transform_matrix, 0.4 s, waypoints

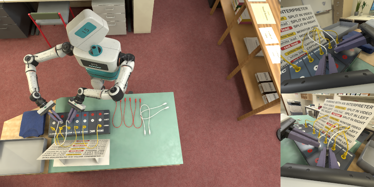R 581 -185 84, 46 75 -48, 85 -53 0, 11. L 557 -120 81, 81 -29 -50, -34 -94 0, 11. Base. Camera 779 458 1507, -37 -6 -93, -21 98 2
right matrix: 0.255 0.849 0.463 0.581 0.407 -0.528 0.745 -0.185 0.877 -0.001 -0.480 0.084; gripper: 0.011
left matrix: 0.474 -0.340 0.812 0.557 -0.170 -0.940 -0.295 -0.120 0.864 0.002 -0.504 0.081; gripper: 0.011
base: 0.000 0.000 0.000

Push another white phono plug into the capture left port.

right matrix: 0.255 0.849 0.463 0.581 0.408 -0.528 0.745 -0.185 0.877 -0.001 -0.481 0.084; gripper: 0.021
left matrix: 0.473 -0.341 0.813 0.557 -0.170 -0.940 -0.295 -0.120 0.865 0.002 -0.502 0.082; gripper: 0.021
